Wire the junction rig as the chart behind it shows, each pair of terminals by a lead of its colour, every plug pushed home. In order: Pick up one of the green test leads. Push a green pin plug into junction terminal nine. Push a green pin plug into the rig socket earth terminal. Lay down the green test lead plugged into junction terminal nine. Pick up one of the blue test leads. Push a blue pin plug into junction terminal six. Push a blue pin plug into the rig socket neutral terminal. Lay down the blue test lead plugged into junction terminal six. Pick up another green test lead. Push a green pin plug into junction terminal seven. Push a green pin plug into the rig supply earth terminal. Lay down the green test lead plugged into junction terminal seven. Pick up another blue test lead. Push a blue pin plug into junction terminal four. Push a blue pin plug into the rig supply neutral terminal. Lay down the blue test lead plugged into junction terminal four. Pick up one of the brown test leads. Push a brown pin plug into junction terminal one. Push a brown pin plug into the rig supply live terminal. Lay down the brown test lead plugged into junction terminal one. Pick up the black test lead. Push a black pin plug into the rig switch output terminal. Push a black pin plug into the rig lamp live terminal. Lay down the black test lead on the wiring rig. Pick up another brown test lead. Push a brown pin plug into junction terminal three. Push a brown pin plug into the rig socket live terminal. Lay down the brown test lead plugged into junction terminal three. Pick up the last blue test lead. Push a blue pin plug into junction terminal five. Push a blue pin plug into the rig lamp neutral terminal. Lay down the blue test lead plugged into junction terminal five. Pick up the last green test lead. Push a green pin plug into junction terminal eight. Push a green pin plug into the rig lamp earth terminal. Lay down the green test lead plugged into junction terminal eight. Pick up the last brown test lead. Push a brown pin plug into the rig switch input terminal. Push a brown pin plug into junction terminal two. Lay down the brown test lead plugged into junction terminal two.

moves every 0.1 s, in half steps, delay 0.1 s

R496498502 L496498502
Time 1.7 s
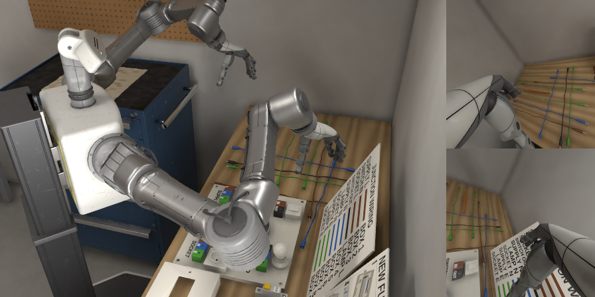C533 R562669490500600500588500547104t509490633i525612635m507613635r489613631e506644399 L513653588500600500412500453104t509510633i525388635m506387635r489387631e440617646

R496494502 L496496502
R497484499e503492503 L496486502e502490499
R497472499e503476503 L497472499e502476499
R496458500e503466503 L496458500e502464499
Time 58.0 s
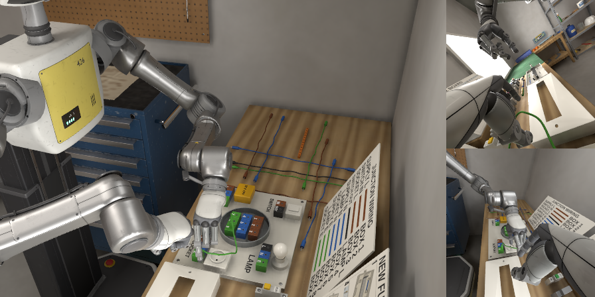C533 R467675425479593529581500559014t515529634i517572636m507547581r489543571e372634382 L486703450495594466514534593047t512492634i516406635m507453580r489457572e486675577

L498464510
L498468505
L499476503
L498484501
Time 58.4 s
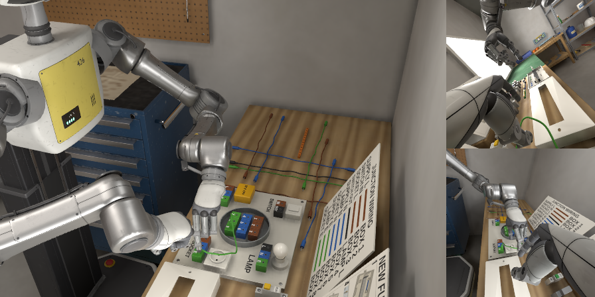C533 R467675425479593529581500559014t515529634i517572636m507547581r489543571e372634382 L486697451495594466514534593047t512492634i516406635m507453580r489457572e488672578

L499492503
L499496503
hold
R499498503
L499496507t501498498i500502498
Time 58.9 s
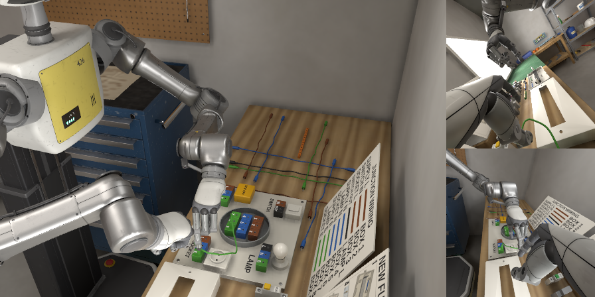C533 R467675425479593529581500559014t515529634i517572636m507547581r489543571e372634382 L486696451495594466514534593047t512492634i516406635m507453580r489457572e489672578

L505482522503494501500t502495494i500506494
L514468542504490500500t502492491i500508491
L523456569505486502500t502491491i500509491
L531454589506486504500t502491494i500509495
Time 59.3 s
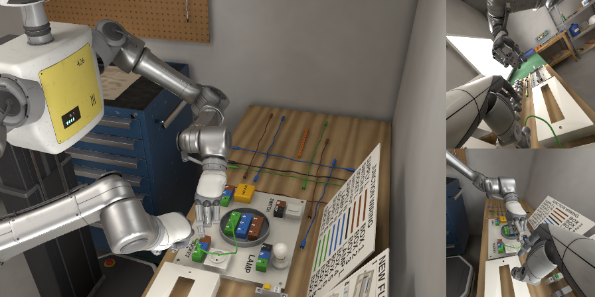C533 R467675424479593529581500559014t515529634i517572636m507547581r489543571e372634382 L489691459496595468508532594033t514483625i517416626m507453580r489457572e490671584

L536462600508486503500t502491497i501510498
L538472605509488505500i501510500
L539484607509488507500t501496500i502511500
L540494609509490507500t501497500i501505500
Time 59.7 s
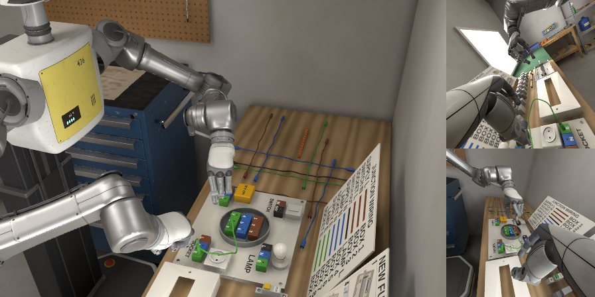C533 R468675425479593529581500559014t515529634i517572636m507547581r489543571e372634382 L497685480496596473497527596018t516475622i518428624m507453580r489457572e492665603

L540498609509488507500t501496500i501505500
L542500608512486508500i500502500
L542502608512484508500t501496500
L542502608512482508500t501496500
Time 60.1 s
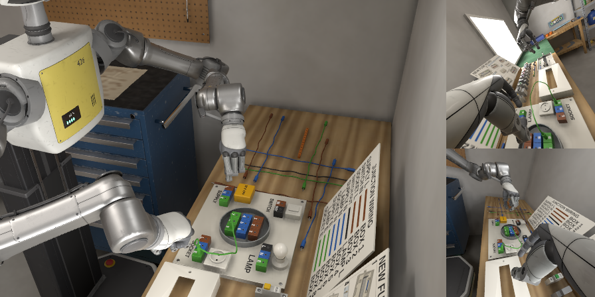C533 R467675425479593529581500559014t515529634i517572636m507547581r489543571e372634382 L505685502494598479487520597012t516470622i519432624m507453580r489457572e490658622

L540504609512478508500t501496500
L540504609513474505500t500499500i500503499
L540502609513472505500t500495499i501507497m500500498r500499498
L539504607513470505500t500500501i500501500m500500499r500499500
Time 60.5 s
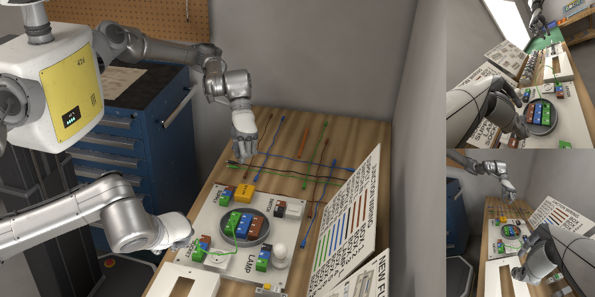C533 R468675425479593529581500559014t515529634i517572636m507547581r489543571e372634382 L514686525492599486469511594007t517467622i519435623m507453580r489457571e484651639

L539504607513468505500t500495499i500503499m500500499r500500499
L539504607512466503500t500500501i499496501m500500501r500500501
L538504605513464501500
L538506605513462499500
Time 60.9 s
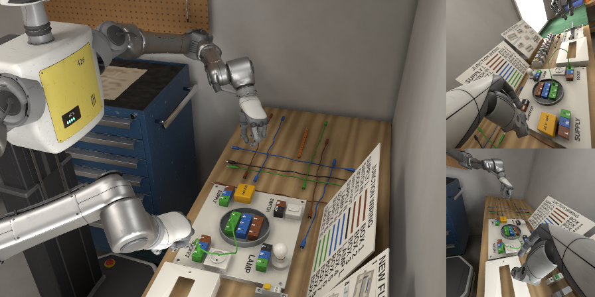C533 R468675425479593529581500559014t515529634i517572636m507547581r489543571e372634382 L522688547492599493447502584005t517465622i518434623m507453580r489456571e476643652

L538510604511462500500t500501500
L537518602510462498500
L535530598509462496500
L533544593507462497500
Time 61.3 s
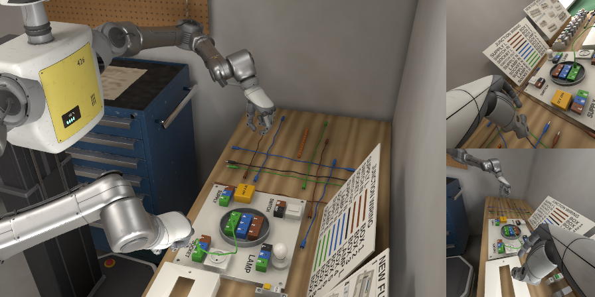C533 R468675425479593529581500559014t515529634i517572636m507547581r489543571e372634382 L531691568494600498426497567007t517466622i518433623m507453580r489456571e467638662

L530558585505462496500
L527572580504462494500
L522584573503464492500
L521590565503466492500
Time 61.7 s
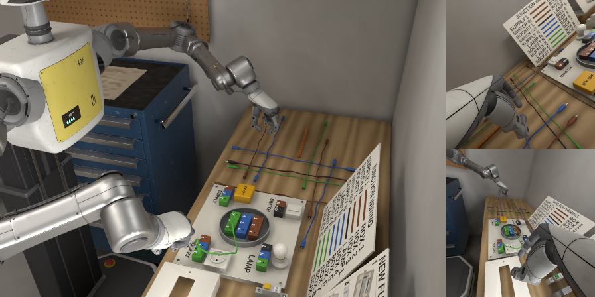C533 R468675425479593529581500559014t515529634i517572636m507547581r489543571e373634382 L537705585498600499410498544007t517466622i518433623m507453580r489456571e459645665

L519592559502470495500
L517586551501474497500
L512566538502480499500
L506540524502488499500
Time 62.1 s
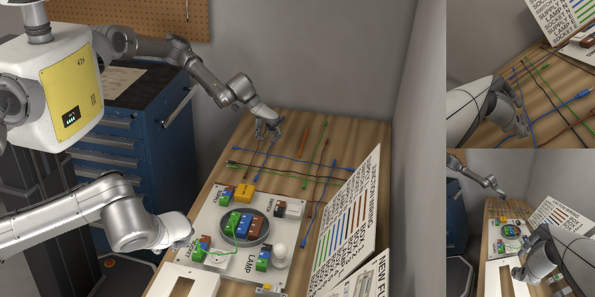C533 R468675425479594529581500559014t515529634i517572636m507547581r489543571e373634382 L541722596499600499404499527007t517466622i518433623m507453580r489456571e453657664

L502518510
hold
hold
hold
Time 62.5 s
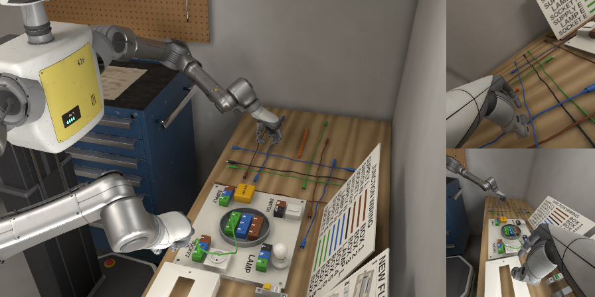C533 R468675425479594529581500559014t515529634i517572636m507547581r489543571e373634382 L542725598500600500403500525007t517466622i518433623m507453580r489456571e452658663

hold
hold
L497498499
L499498498
L499498498
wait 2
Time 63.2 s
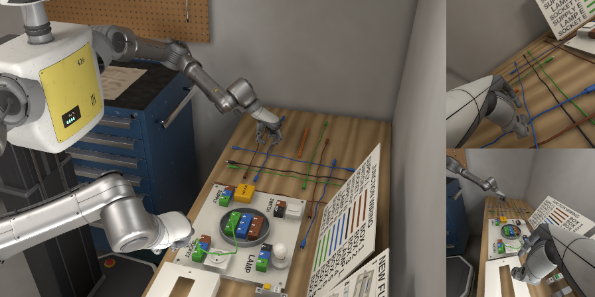C533 R468675425479594529581500559014t515529634i517572636m507547581r489543571e373634382 L542725597500600500403500525007t517466622i518433623m507453580r489456571e452659663

L496516495
L493536490
L493552490e498536479
L494554492501498497500e496536480
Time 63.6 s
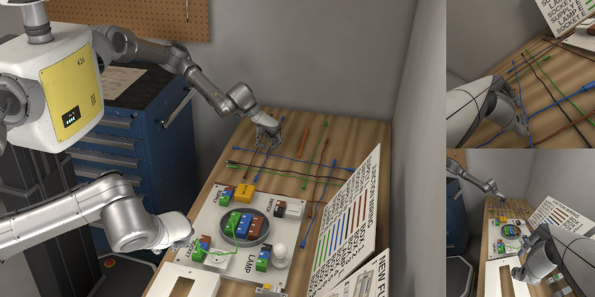C533 R468675425479594529581500559014t515529634i517572636m507547581r489543571e373634382 L541731596499600500403499525007t517466622i518433623m507453580r489456571e452663661

L496540495e497530484
L497526497e497520488
L498510501e499510492
Le500504496
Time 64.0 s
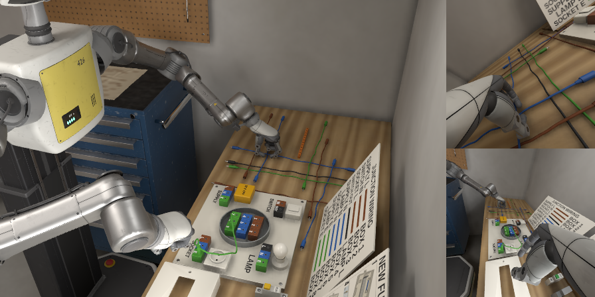C533 R468675425479594529581500559014t515529634i517572636m507547581r489543571e373634382 L541737595501600500403501524007t517466622i518433623m507453580r489456571e451667658

Li500500501
hold
Lt500498500i500501501
Lt501495500i500504500
L498502501i501505500
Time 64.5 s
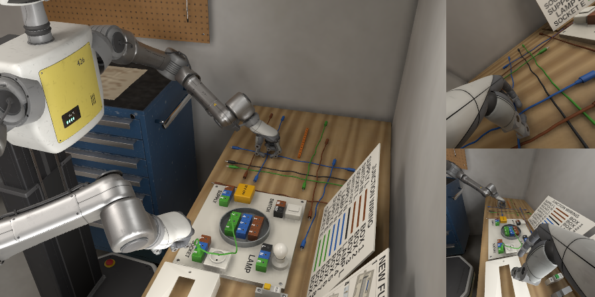C533 R468675425479593529581500559014t515529634i517572636m507547581r489543571e373634382 L541737595501600500403501524004t517464622i518434624m507453580r489456571e451667658

Lt501495500
Lt501495500i500504501
Lt501495500i500504501
Lt501495500i500504501
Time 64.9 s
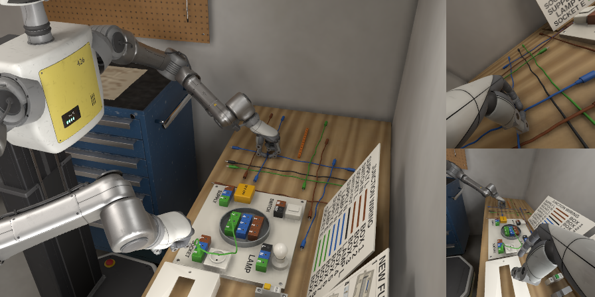C533 R468675425479594529581500559014t515529634i517572636m507547581r489543571e373634382 L541737595501600500403501524000t518457622i519439624m507453580r489456571e451667658

Lt501495500i501505500
Lt501495500i501505500
Lt501494499
Lt500498499i500503499
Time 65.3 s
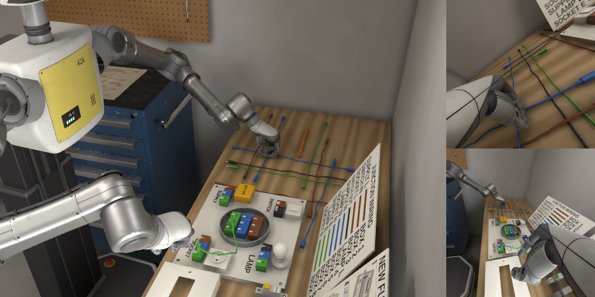C533 R467675425479594529581500559014t515529634i517572636m507547581r489543571e373634382 L541737595501600500403501524000t519455624i520441625m507453580r489456571e451667658

Lt501492496i501507496m500500499r500500499
Lt502487494i502512493m500500497r500500497
Lt502482492i503516491m500500496
L496502502t502482492r500500497
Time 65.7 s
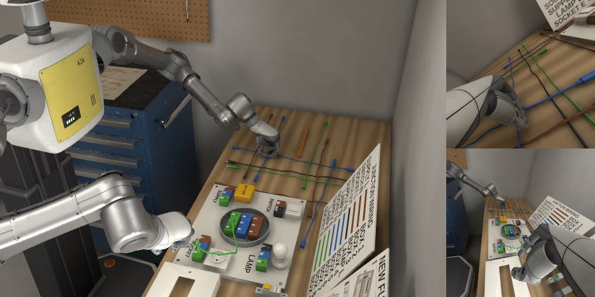C533 R468675425479593529581500559014t515529634i517572636m507547581r489543571e373634382 L541737595501600500403501524000t519454623i519441624m507453577r489456569e451667658

Lt502483492m500500497r500500497
Lt502483492m500500497r500500497
Lt502483492m500500497r500500497
Lt502483492m500500497r500499497
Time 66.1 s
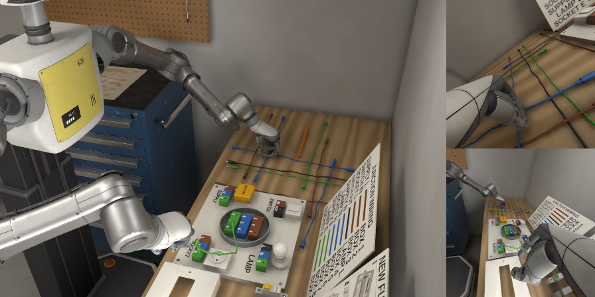C533 R468675425479593529581500559014t515529634i517572636m507547581r489543571e373634382 L541737595501600500403501524000t519454623i519441624m507453573r489456565e451667658

Lt502483492m500500497r500499497
L496494502t502483492m500500497r500499497
L496484502t502483492m500500497
L498468501t502483492m500499498r500499498
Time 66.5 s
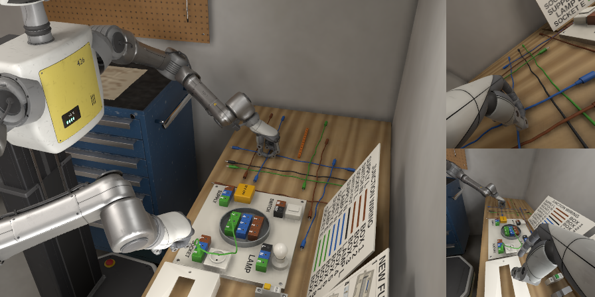C533 R468675425479593529581500559014t515529634i517572636m507547581r489543571e373634382 L541736595501600500403501524000t519455623i519442624m507453569r489455562e451667659

L498454501500502500500t502483492m500499498
L497434497497508499500t502483492m500499499r500499499
L494418492497514499500t502483492
L495400487497520497500t502483492
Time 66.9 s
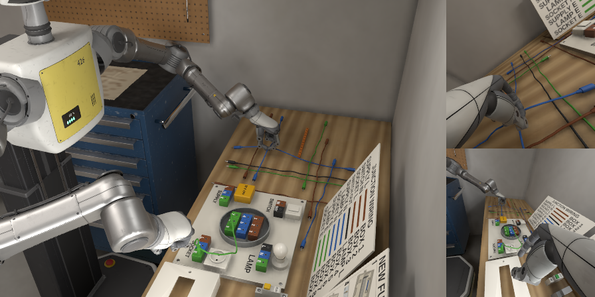C533 R468675425479593529581500559014t515529634i517572636m507547581r489543571e373634382 L540724594501600499404502529000t519455623i519442624m507452568r489454560e452658663

L494390485497522497500t502483492
L491384484496524495500t502483492
L491382484496524495500t502483492
L493382483496524495500t502483492
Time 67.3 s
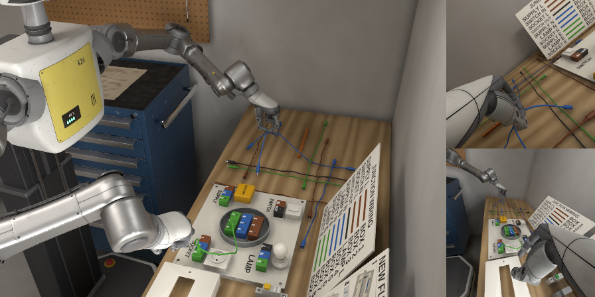C533 R468675425479593529581500559014t515529634i517572636m507547581r489543571e373634382 L539701591505600496411506544000t519455623i519442624m507452568r489454560e455640669

R499500503 L494382485497524497500t502483492
R513502514 L492384486497524497500t502483492
R529504527 L494382485496524495500t502483492
R547506545 L494382485496526495500t502483492
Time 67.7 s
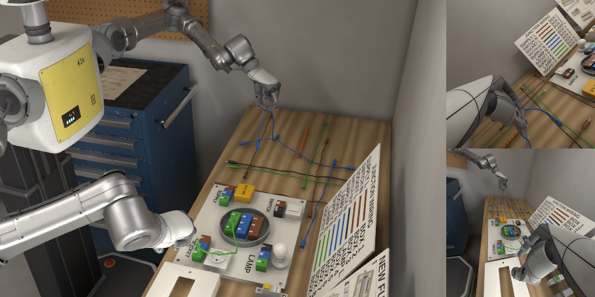C533 R471676427479593529581500559014t515529634i517572636m507547581r489543571e376636382 L538677587507600493420510559000t519455623i519442624m507452568r489454560e456619672

R562508558 L494382485494526496500t502483492
R569510566 L494382485495524498500t502483492
R570510568 L493382483496524495500t502483492
R569510566 L490384476496526495500t502483492
